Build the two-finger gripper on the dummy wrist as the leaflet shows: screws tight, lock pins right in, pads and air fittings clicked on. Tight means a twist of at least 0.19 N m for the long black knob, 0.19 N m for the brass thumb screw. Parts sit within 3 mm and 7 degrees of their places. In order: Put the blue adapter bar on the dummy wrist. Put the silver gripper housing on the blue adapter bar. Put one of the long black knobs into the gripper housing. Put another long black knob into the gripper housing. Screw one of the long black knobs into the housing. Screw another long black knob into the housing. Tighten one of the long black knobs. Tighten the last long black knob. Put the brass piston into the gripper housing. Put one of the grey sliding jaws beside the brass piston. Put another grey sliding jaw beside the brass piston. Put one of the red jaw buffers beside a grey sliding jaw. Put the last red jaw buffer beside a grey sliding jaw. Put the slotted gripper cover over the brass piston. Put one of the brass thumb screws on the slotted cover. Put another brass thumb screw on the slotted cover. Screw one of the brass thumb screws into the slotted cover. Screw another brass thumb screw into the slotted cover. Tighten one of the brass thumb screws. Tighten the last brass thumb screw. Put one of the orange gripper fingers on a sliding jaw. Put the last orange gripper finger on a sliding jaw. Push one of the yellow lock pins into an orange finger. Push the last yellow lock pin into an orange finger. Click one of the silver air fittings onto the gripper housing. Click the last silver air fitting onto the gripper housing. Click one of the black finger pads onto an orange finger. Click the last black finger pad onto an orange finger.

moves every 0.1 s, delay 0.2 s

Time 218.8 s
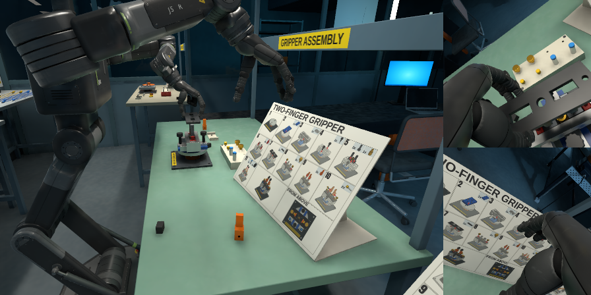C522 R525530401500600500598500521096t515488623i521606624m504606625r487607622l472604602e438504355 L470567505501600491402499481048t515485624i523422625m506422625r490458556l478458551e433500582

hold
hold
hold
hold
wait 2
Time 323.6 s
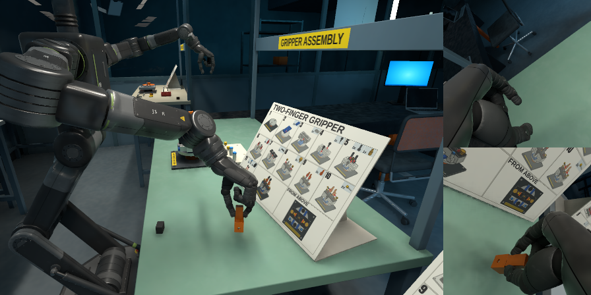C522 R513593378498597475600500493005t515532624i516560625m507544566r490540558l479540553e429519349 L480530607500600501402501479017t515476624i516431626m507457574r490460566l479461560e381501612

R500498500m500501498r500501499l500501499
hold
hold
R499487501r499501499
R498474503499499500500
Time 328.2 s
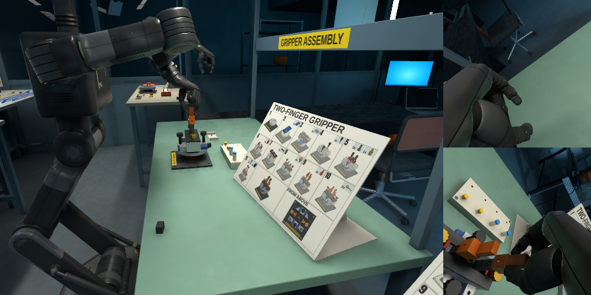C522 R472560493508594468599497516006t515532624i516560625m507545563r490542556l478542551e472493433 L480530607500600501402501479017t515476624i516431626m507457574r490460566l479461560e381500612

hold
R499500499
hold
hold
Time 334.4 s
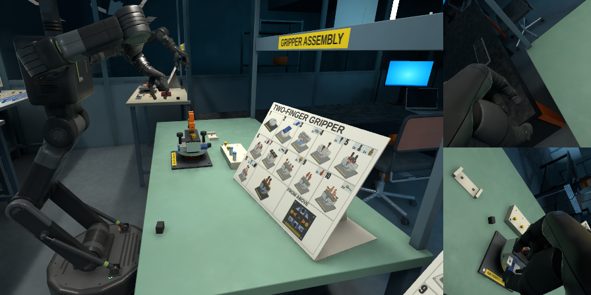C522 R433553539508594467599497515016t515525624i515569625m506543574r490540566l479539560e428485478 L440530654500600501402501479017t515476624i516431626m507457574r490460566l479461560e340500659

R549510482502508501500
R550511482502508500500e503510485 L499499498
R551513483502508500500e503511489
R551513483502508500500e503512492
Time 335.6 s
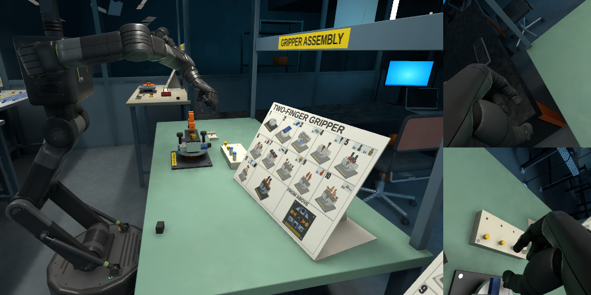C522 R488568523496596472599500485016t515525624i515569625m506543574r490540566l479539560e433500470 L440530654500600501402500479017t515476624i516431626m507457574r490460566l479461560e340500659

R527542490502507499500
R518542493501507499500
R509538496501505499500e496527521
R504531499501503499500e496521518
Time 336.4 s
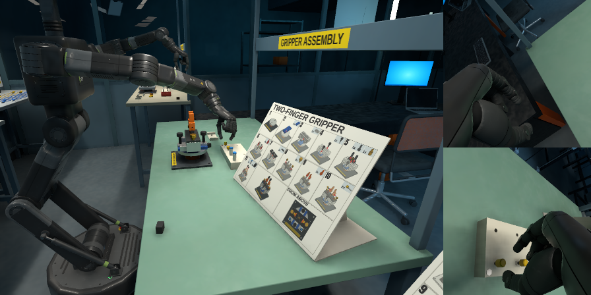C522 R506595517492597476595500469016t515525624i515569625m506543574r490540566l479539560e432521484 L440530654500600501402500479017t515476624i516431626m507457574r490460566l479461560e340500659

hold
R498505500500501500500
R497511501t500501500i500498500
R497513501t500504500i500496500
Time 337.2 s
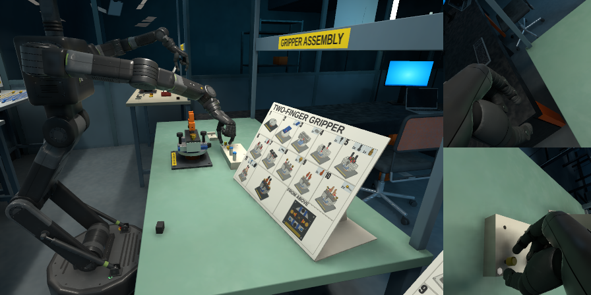C522 R505599518492597476595500469011t515528624i515566625m506543574r490540566l479539560e431524485 L440530654500600501402501479017t515476624i516431626m507457574r490460566l479461560e340500659

Rt500500501i500498500m500501500r500500501l501500500
Rt500503501i500496501r500500501
Rt500502501i500498501l500500501
Rt500505500i500495500
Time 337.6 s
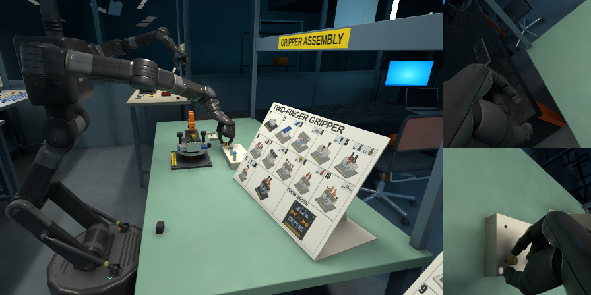C522 R505600518492597476595500469009t515530624i516563625m506543574r490540566l479539559e431525486 L440530654500600501402501479017t515476624i516431626m507457574r490460566l479461560e340500659

Rt500506500i501493500
Rt500505500r500500499
Rt500503499i500496499
R499497499t501508497i501491496m500500498r500500498l501500498
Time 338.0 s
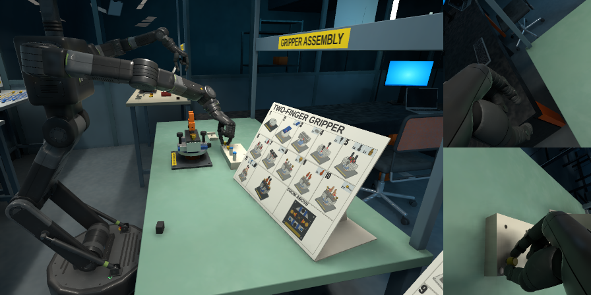C522 R505599518492597476595500469003t515533625i516559626m506544574r490540567l478539560e431525486 L440530654500600501402501479017t515476624i516431626m507457574r490460566l479461560e340500659

R499494499t501514495i502486494m500500497r500500497l501500497
R499490499t502516494i503484493m500500497r500500497
R499487498t502516494i503484494m500500497r500500497l501500497
R499483498m500500497r500500497
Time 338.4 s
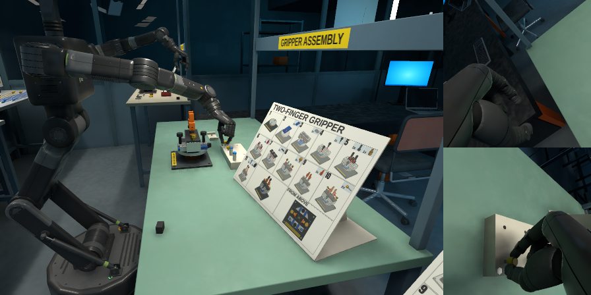C522 R505598518492597476595500469001t515534624i516557625m506544572r490540564l479539558e431524485 L440530654500600501402500479017t515476624i516431626m507457574r490460566l479461560e340500659

R499480499m500500497r500500497l501500498
R499485499m500500497r500500497l500500498
R499493499
Rt502515495m500500497r500501497l500500498
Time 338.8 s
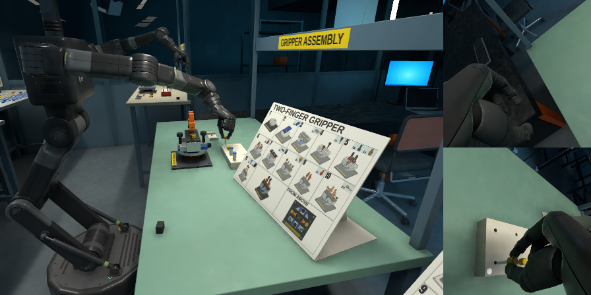C522 R505592518492597476595500469001t515535624i517558626m506544569r490540561l479539555e432521483 L440530654500600501402501479017t515476624i516431626m507457574r490460566l479461560e340500659

hold
hold
R498488498503499499500m500500497r500501499l500501499
R497477496507498498500e504479476
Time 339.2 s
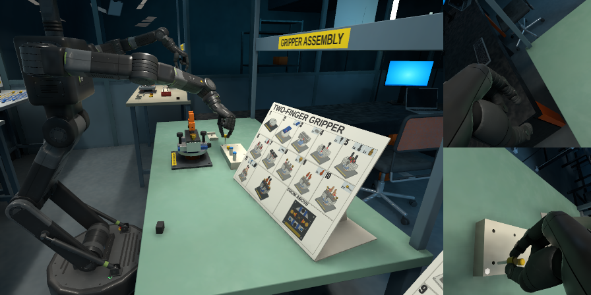C522 R505591518492597476595500469001t515535624i517557626m506544566r490540558l479539553e432520483 L440530654500600501402501479017t515476624i516431626m507457574r490460566l479461560e340500659

R495464489514496495500
R491461484521493494500m500501499r499501499l500501499
R485459476527492493500
R480461469530491493500
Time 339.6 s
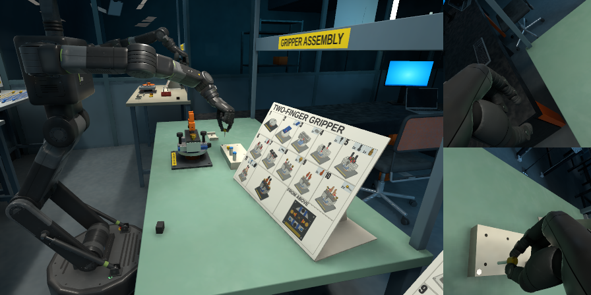C522 R504582517497599487596499472001t515535624i517557626m506545563r490541557l479540552e433513473 L440530654500600501402500479017t515476624i516431626m507457574r490460566l479461560e340500659

R475466463532490494500r500501499l500501499
R473472459532489495500
R471480456532490496500e449510419
R470486455532490497500e445512431
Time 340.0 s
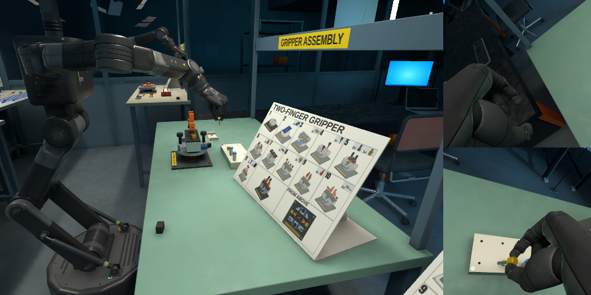C522 R496567504505595532599500486001t515535624i517557626m506545563r490542556l478542551e422508429 L440530654500600501402501479017t515476624i516431626m507457574r490460566l479461560e340500659

R473491460529491498500
R478493466524493499500
R481497471521494500500e465516473
R483498473519494500500e467523478
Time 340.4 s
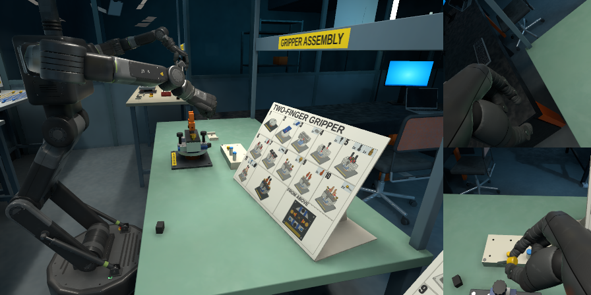C522 R485562490501576565600500498001t515535624i517557626m506545563r490543556l478542551e403512406 L440530654500600501402501479017t515476624i516431626m507457574r490460566l479461560e340500659

R484501473519494500500e471525483
R484502474518495500500e474522487
R484504476518495501500t503515495e477519490
R487511482517494501500e485523496
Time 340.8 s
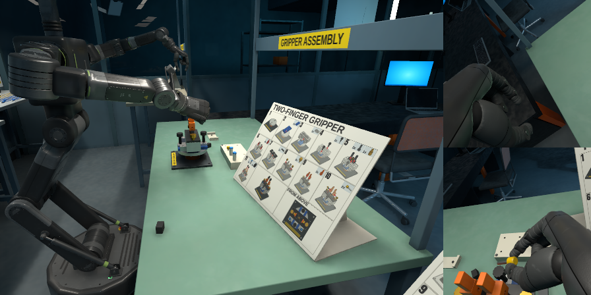C522 R480562481496560580600500505001t515535624i517557626m506545563r490543556l478542551e394518400 L440530654500600501402501479017t515476624i516431626m507457574r490460566l479461560e340500659

R492519488518494501500
R495525494518494501500e500538509
R497526500516495501500e500541512
R497525507513496501500e501539514
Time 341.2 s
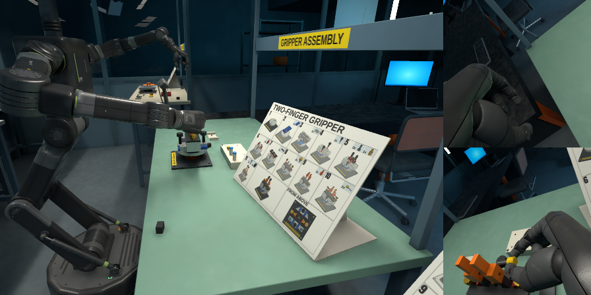C522 R476566475489540591599500512001t516535624i517557626m506545563r490543556l478542551e388527398 L439530654500600501402501479017t515476624i516431626m507457574r490460566l479461560e340500659

R498516508508498501500e501526511
hold
hold
hold
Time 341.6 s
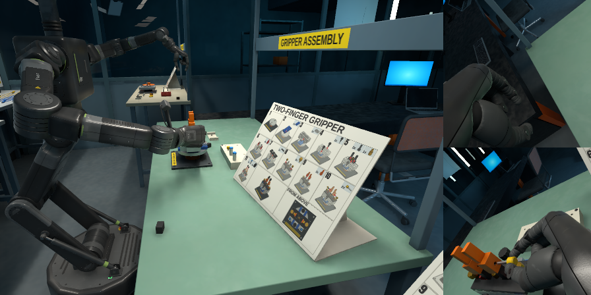C522 R475574477484525596599500516001t516535624i517557626m506545563r490543556l478542551e388542403 L440530654500600501402501479017t515476624i516431626m507457574r490460566l479461560e340500659

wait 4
R499499501
hold
hold
hold
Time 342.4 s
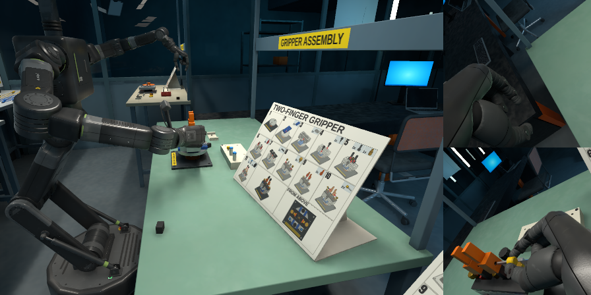C522 R475574477484525596599500516001t516535624i517557626m506545563r490543556l478542551e388542403 L440530654500600501402501479017t515476624i516431626m507457574r490460566l479461560e340500659

R499500500500501500500
R498500501501502500500
R498500502501502500500t503515495e495505500
R498500503e496506501
R499500504e498507502
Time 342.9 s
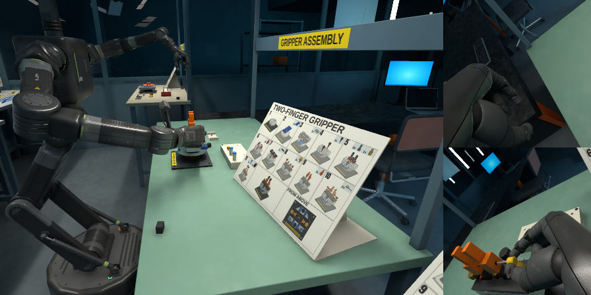C522 R474574478486524596599500515001t516535624i517557626m506545563r490543556l478542551e388542403 L440530654500600501402501479017t515476624i516431626m507457574r490460566l479461560e340500659

R499499504e499505501
R499499504e499504501
R498499503e498503501
hold
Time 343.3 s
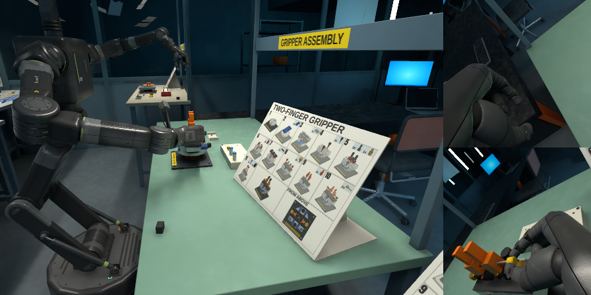C522 R474574479486524596599500514001t516535624i517557626m506545563r490543556l478542551e387544403 L440530654500600501402501479017t515476624i516431626m507457574r490460566l479461560e340500659

hold
hold
hold
R499499503
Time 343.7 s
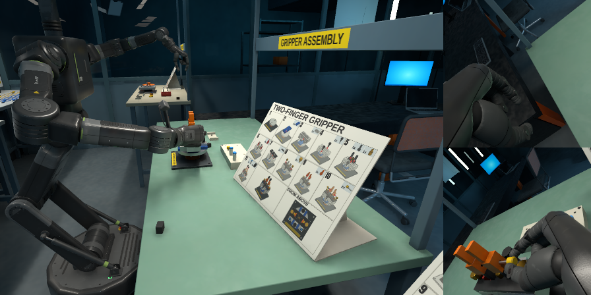C522 R474574480486524596599500514001t516535624i517557626m506545563r490543556l478542551e386545404 L440530654500600501402501479017t515476624i516431626m507457574r490460566l479461560e340500659

R499499506501500500500
R498499508e498508503
R498499508e498509503
R498499508e498507503
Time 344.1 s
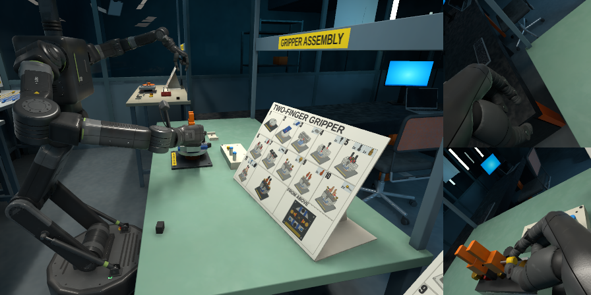C522 R474574481486523596599500514001t516535624i517557626m506545563r490543556l478542551e386545404 L440530654500600501402501479017t515476624i516431626m507457574r490460566l479461560e340500659

R499499507e499504502
R499499505e498505502
R499500503e498505502
hold
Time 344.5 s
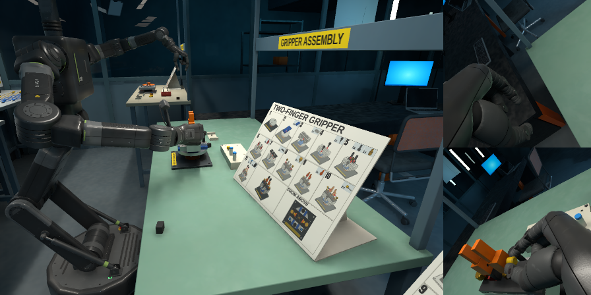C522 R473574484486523596599500514001t516535624i517557626m506545563r490543556l478542551e386548405 L440530654500600501402501479017t515476624i516431626m507457574r490460566l479461560e340500659

hold
hold
R499499500t502511497i501487495
Rt501504499i501496499
Rt500499500i500501500
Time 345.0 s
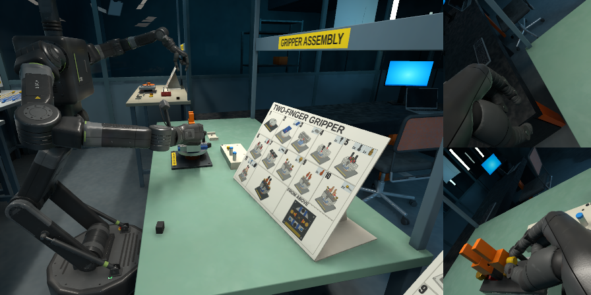C522 R473574485486523596599500514001t516535624i517557626m506545563r490543556l478542551e386549406 L440530654500600501402501479017t515476624i516431626m507457574r490460566l479461560e340500659

Rt500499500i501502500e498503501
Rt500498500i500502500
R500497500t500498500i500502500
R500487500498499500500t500495500i499506500m500500502r500499502l500499501e501495497
